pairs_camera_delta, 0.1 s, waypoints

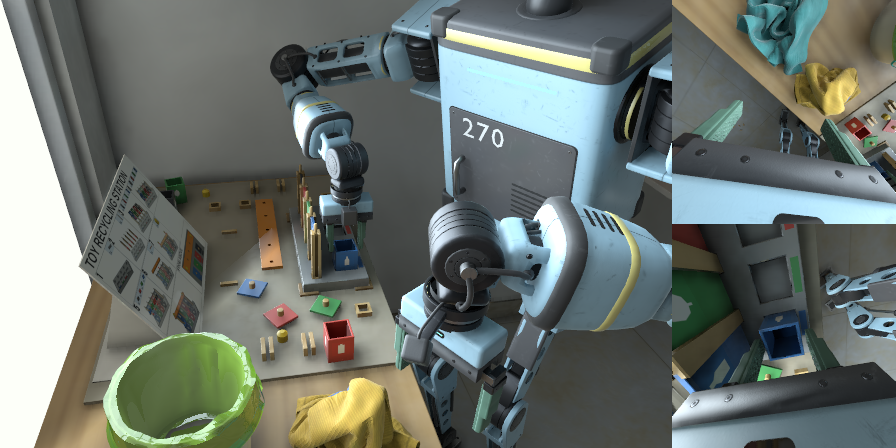R 22 46 1194, 0 85 53, 98 -9 15, 58. L 126 197 628, -1 84 54, -65 -41 64, 110. Base. Camera 771, 1 -84 -54

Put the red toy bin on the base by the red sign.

R: position x=+10 y=-1 z=-36 rotation rx=+0.0 ry=+0.0 rz=+0.1 grip=+12 | L: position x=+0 y=+0 z=+0 | base forward=+1 left=+0 turn_left=+0.0
